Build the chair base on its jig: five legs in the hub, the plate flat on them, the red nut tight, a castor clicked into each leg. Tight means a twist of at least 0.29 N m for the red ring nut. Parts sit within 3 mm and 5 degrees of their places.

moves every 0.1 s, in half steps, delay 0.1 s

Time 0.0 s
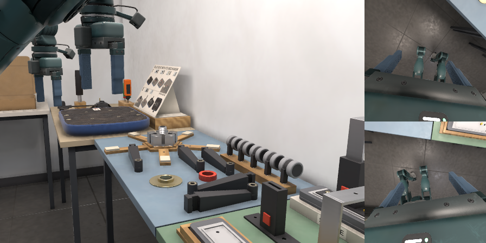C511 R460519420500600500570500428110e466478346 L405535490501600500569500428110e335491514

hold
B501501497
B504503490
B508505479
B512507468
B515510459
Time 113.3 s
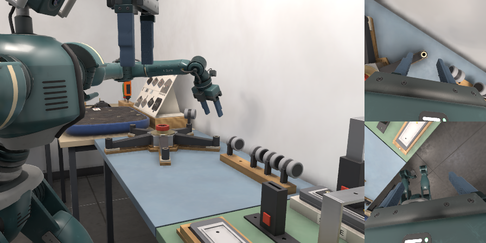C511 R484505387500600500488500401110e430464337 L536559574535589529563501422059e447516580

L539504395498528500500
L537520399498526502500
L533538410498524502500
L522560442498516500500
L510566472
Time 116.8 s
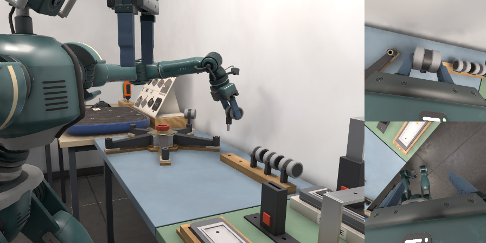C511 R484505387500600500488500401110e430464337 L549553558542589516536500407051e457516576

L474492597502510498500
L474504597501510496500
L477524588501508496500
L481546572502508498500
L488562540
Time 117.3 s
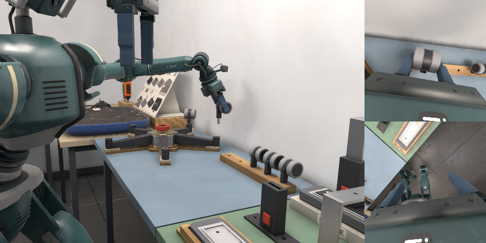C511 R484505387500600500487500401110e430464337 L543557582546588513528500404051e443515581

L496564513
L500542500
hold
hold
hold
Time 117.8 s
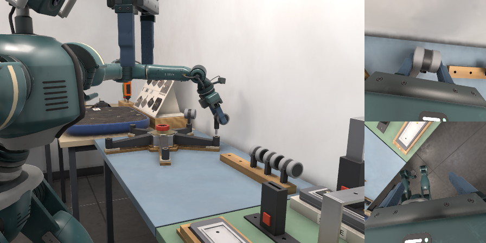C511 R484505387500600500487500401110e430464337 L542566584546588513527500404051e442515581

hold
L500500500
L500502502
L502508502502500500500
L502514502
L500518502
L500524500
L500530500
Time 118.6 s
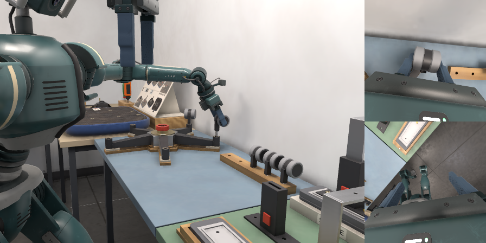C511 R484505387500600500488500401110e430464337 L543569584546587514527501404051e443516581

L500534500
L500532500
L500532500
L500542500
L500546500
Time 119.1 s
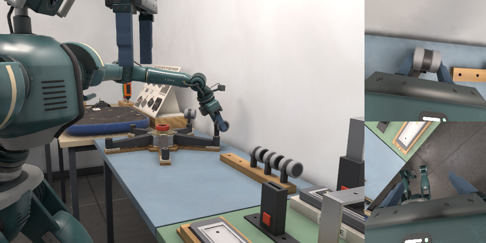C511 R484505387500600500488500401110e430464337 L543574584547587514527501404051e443517581

hold
hold
hold
L500526500
L500508502
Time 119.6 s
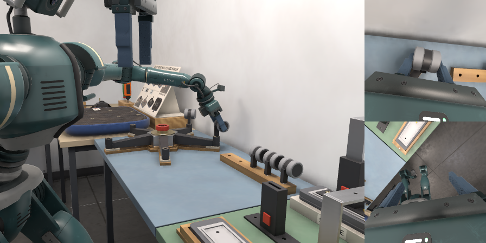C511 R484505387500600500487500401110e430464337 L543574584548587514527501404051e443517581

L500498502
L500494500
L502492500
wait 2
L500496500
L500500500501502504519
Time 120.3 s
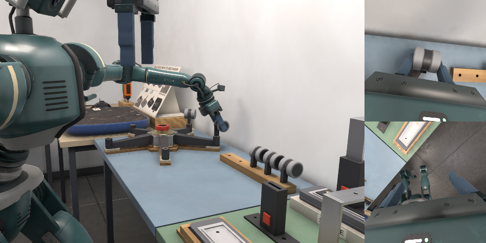C511 R484504387500600500488500401110e430464337 L543574584548587514528500404051e442516581

hold
L500502498
hold
L498496498
L483470496
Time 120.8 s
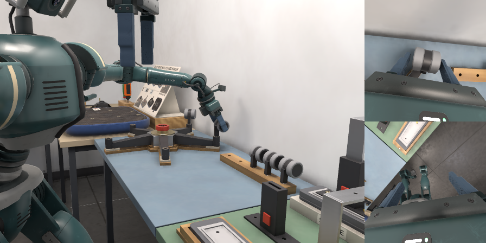C511 R484505387500600500488500401110e430464337 L543574584546588513527501404070e443516581

L470442488
L476430473
L493436455500498500500
L516462429
L531488408500496502489
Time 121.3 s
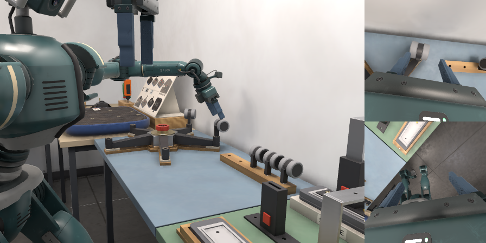C511 R484505387500600500487500401110e430464337 L540559574546587514528500404070e441514582

L539500399500496502500e570512479
L541502399500496502500e575508473
L540500401500496500500
L537502399498496500500
L537500399498496502500
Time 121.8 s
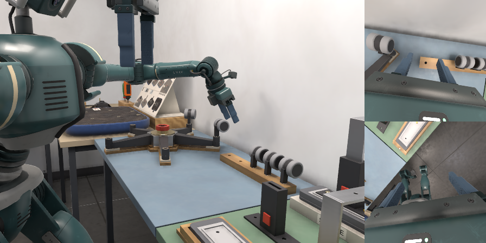C511 R484505387500600500487500401110e430464337 L550559546545588516532501405059e460518574

L539500397498496502500
L539502397
L539502399498496500500
L540500401498496500500
L539502399500496502500
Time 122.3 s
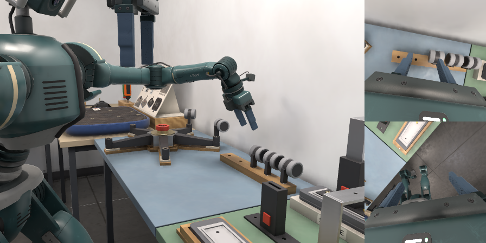C511 R484505387500600500488500401110e430464337 L561559519543589516535500406059e480520557

L537502399500496502500
L537502399498496500500
L539502399498496500500
L539504399
L536520402500498500500
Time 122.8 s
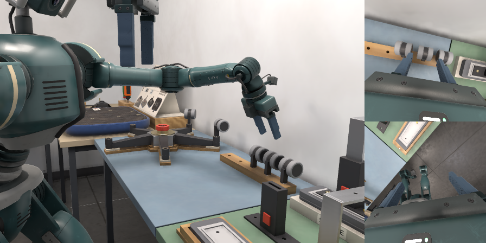C511 R484505387500600500488500401110e430464337 L572559491541589517539500408059e495520533

L531540412500496500500
L520558444
L508566474498500500500
L503546495
hold
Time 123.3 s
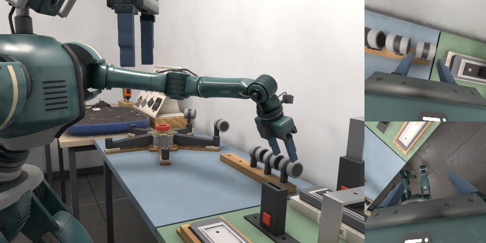C511 R484505387500600500488500401110e430464337 L577572478541590518540500408059e498524518

hold
hold
L513524508500502500500
L524548515500504502500
L524552515500504502500
L517540507
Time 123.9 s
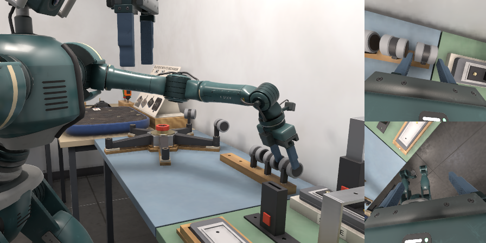C511 R484505387500600500487500401110e430464337 L580578480540590517538500408059e498527515

L509522503
hold
hold
L500500500500500500460
L500500502500500500460
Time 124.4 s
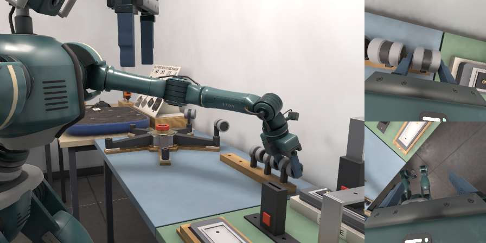C511 R484505387500600500488500401110e430464337 L582582481541590517538500407059e498528514

L500500500500500500460
L500500500500500500490
L500496500500500500490
L502474500500500500490
L502450500
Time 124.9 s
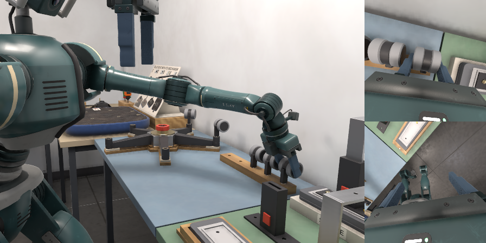C511 R484505387500600500488500401110e430464337 L582582481540590517538501407051e498527514

L502440502
L502446502
L502466500
hold
hold
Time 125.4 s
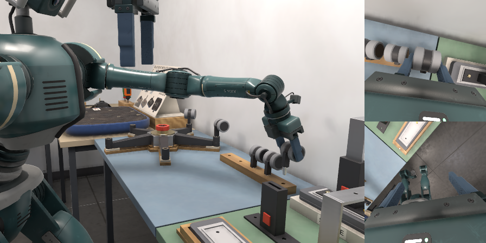C511 R484505387500600500487500401110e430464337 L583570481540590517538500407051e499522515

hold
R500498500 L500496500
R500490500e500488500 L500488500e498492502
R500476500e500476500 L500476500e498480502
R500466500e500466500 L500466500e500468502
R500456500e500462502 L500456500e500460502
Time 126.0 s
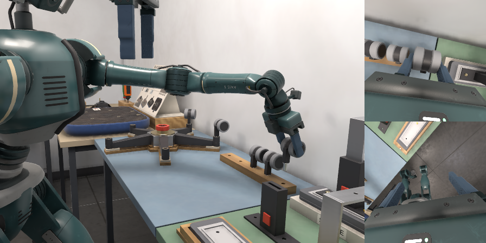C511 R485500387500600500487500401110e430460337 L583565481541590517538500407051e499518515

R500452500e500460502 L500452500e500458502
R498458500e500460500 L500458500e500460502
R500458500e500460500 L500458500e500460502
R500462500e500460500 L500462500e500462502
R500462500e500462500 L500462500e500462502
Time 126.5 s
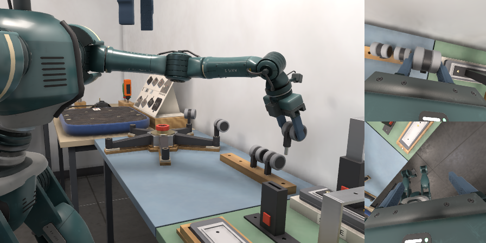C511 R484488387500600500487500401110e430449338 L583553481541590517538500407051e499507515

R500462500e500462500 L500462500e500462502
R500464500e500462500 L500462500e500464502
R500466500e500462498 L500464500e500464502
R500462500e502462498 L500462500e500462502
R500460500e502460498 L500460500e500460502
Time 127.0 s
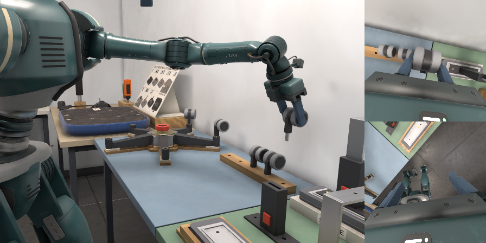C511 R484478387500600500488500401110e430439338 L583543481541590517538500407051e499497515

R500458500e500458500 L500458500e500458502
R500460500e500460500 L500460500e500460502
R500460500e500460500 L500460500e500460502
R500460500e500460500 L500460500e500460502
R500462500e500460500 L500460500e500462502
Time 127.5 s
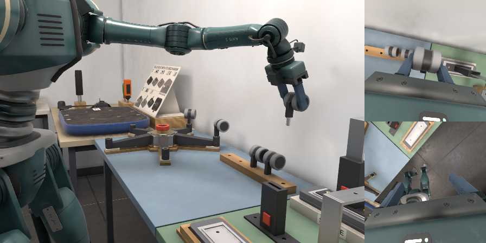C511 R485466387500600500487500401110e430427338 L583532481541590517538500407051e499486515

R500466500e500462498 L500464500e500464502
R500474500e499464496 L500474500e498466500
R500484500e499476496 L500484500e500480500
Le498494500
R500500500
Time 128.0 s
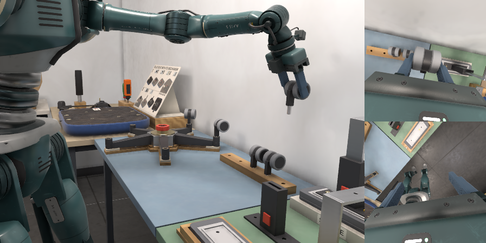C511 R484461387500600500488500401110e430420337 L583526481541590517538500407051e499479515

hold
L500498500
hold
L487502508500496498500
L460508528500488498500
L434516546502482500500
